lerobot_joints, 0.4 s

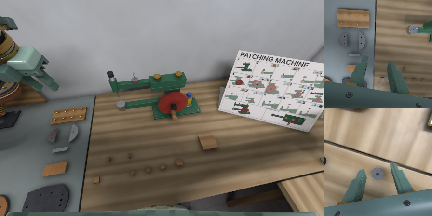R joints 63 79 -95 62 110 -74 147, 304 -686 43, -19 -16 -97, -65 76 0, 48. L joints 105 72 -87 120 126 -111 84, 427 336 322, 21 0 -98, 0 -100 0, 37. Torso joints 374. Base. Head 0 52. Camera 129 0 603, 61 0 -79, 0 -100 0
{"right_j1.pos": 63.5, "right_j2.pos": 78.9, "right_j3.pos": -95.1, "right_j4.pos": 62.4, "right_j5.pos": 109.5, "right_j6.pos": -74.1, "right_j7.pos": 147.0, "right_grip.pos": 43, "left_j1.pos": 105.4, "left_j2.pos": 72.2, "left_j3.pos": -87.4, "left_j4.pos": 120.0, "left_j5.pos": 126.1, "left_j6.pos": -111.0, "left_j7.pos": 83.7, "left_grip.pos": 34, "t1.pos": 373.6, "forward.pos": 0.0, "left.pos": 0.0, "turn_left.pos": 0.0, "pan.pos": 0.0, "tilt.pos": 52.1}

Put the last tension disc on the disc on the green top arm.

{"right_j1.pos": 62.9, "right_j2.pos": 76.8, "right_j3.pos": -95.0, "right_j4.pos": 59.5, "right_j5.pos": 110.0, "right_j6.pos": -73.6, "right_j7.pos": 145.9, "right_grip.pos": 43, "left_j1.pos": 105.4, "left_j2.pos": 72.1, "left_j3.pos": -87.4, "left_j4.pos": 119.9, "left_j5.pos": 126.0, "left_j6.pos": -111.0, "left_j7.pos": 83.7, "left_grip.pos": 34, "t1.pos": 373.6, "forward.pos": 0.0, "left.pos": -0.1, "turn_left.pos": 0.0, "pan.pos": 0.0, "tilt.pos": 52.1}
